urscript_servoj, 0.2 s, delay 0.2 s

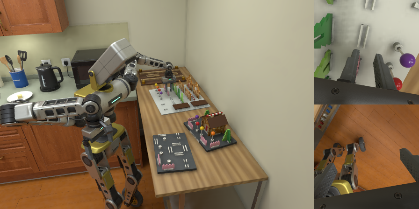R joints 8 121 17 122 -50 93 -144, 287 -319 302, 0 0 -100, 0 -100 0, 110. L joints 69 126 -93 90 -77 71 -84, 103 657 78, 0 -1 -100, -72 -69 1, 26. Torso joints 470. Base. Camera 851 -803 914, -44 74 -51, 87 49 -3
servoj([0.1482, 2.1138, 0.2900, 2.1358, -0.8786, 1.6204, -2.5180]) # right
rq_move(0) # right
servoj([1.2028, 2.2002, -1.6192, 1.5778, -1.3419, 1.2345, -1.4742]) # left
rq_move(194) # left
set_torso([0.470])
set_base([0.000, 0.000, 0.0000])

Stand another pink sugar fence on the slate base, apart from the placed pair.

servoj([0.1478, 2.1146, 0.2903, 2.1348, -0.8783, 1.6211, -2.5185]) # right
servoj([1.2463, 2.1427, -1.6944, 1.3083, -1.2914, 1.2446, -1.6888]) # left
set_base([0.000, 0.000, 0.0001])
